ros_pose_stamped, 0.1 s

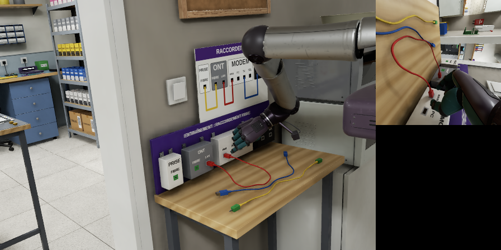R 612 -61 87, 75 5 -66, -9 100 -2, 15, tips 16 26 124, 15 70 126, 6 43 67, -10 41 61, -21 40 55. Base. Camera -172 893 522, 71 -65 -26, -69 -72 -8
pose: {position: {x: 0.6116, y: -0.0607, z: 0.0868}, orientation: {x: -0.046, y: 0.911, z: 0.008, w: 0.410}}
gripper: {position: 0.0155}
thumb: {thumb_x: 0.0165, thumb_y: 0.0263, thumb_z: 0.1240}
index: {index_x: 0.0155, index_y: 0.0701, index_z: 0.1258}
middle: {middle_x: 0.0062, middle_y: 0.0434, middle_z: 0.0672}
ring: {ring_x: -0.0099, ring_y: 0.0411, ring_z: 0.0607}
little: {little_x: -0.0213, little_y: 0.0399, little_z: 0.0550}
base: {forward: 0.0000, left: 0.0000, turn_left: 0.000}

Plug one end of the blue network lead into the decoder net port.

pose: {position: {x: 0.5770, y: -0.1130, z: 0.1044}, orientation: {x: 0.084, y: 0.907, z: -0.045, w: 0.409}}
thumb: {thumb_x: 0.0159, thumb_y: 0.0250, thumb_z: 0.1241}
index: {index_x: 0.0146, index_y: 0.0690, index_z: 0.1257}
middle: {middle_x: 0.0062, middle_y: 0.0428, middle_z: 0.0728}
ring: {ring_x: -0.0099, ring_y: 0.0411, ring_z: 0.0627}
little: {little_x: -0.0213, little_y: 0.0399, little_z: 0.0569}
